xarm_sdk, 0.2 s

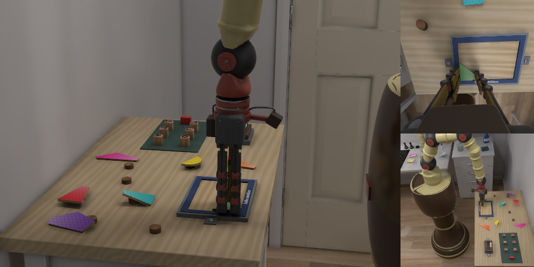R 453 -64 32, 1 0 -100, -1 -100 0, 39. Base. Camera 330 1019 533, 16 -93 -32, -99 -16 -1
arm.set_servo_cartesian([452.9, -64.1, 32.1, -179.7, -0.6, -0.6])
arm.set_gripper_position(249)
base.move(0.0, 0.0, 0.0)

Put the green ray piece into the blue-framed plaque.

arm.set_servo_cartesian([451.8, -63.2, 31.6, -179.7, -0.7, -0.6])
arm.set_gripper_position(230)
base.move(0.2, 0.0, 0.0)
